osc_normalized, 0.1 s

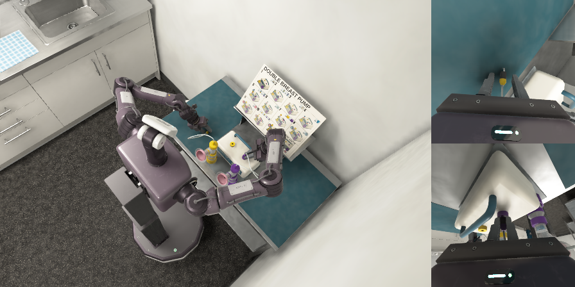R 496 -145 129, -41 40 -82, -71 -70 1, 13. L 466 148 27, 37 -43 -82, 54 -62 57, 39. Base. Camera -127 -434 1553, 34 28 -90, 74 -66 7

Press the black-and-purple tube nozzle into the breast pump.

[0.000, 0.000, 0.000, 0.000, 0.000, 0.000, 0.48, 0.000, 0.000, 0.000, 0.000, 0.000, 0.000, 0.87, 0.000, 0.000, 0.000]
